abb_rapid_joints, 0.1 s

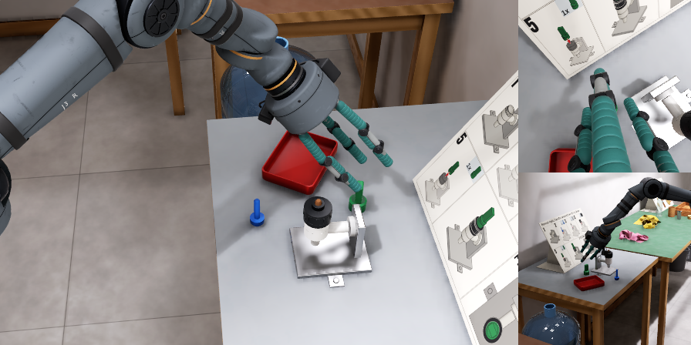R joints 18 -60 66 72 -77 44 72, 738 196 105, 62 -19 -76, 7 -95 30, 58. Torso joints 835. Camera 485 -597 936, 7 69 -72, 99 -11 -1
MoveAbsJ [18.3,-59.5,65.8,72.1,-76.8,43.9,72.4], vmax, fine, tool0;
g_MoveTo 57.7;
Set_torso [834.7];

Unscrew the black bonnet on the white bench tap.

MoveAbsJ [10.3,-47.5,59.2,72.6,-59.6,45.6,57.0], vmax, fine, tool0;
